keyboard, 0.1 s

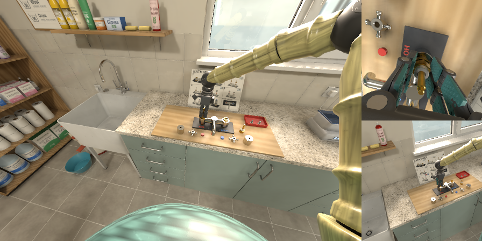R 153 500 635, -1 100 0, 29 0 96, 28. Base. Camera 612, 0 66 75, 100 0 0

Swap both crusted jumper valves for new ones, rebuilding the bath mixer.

> z15
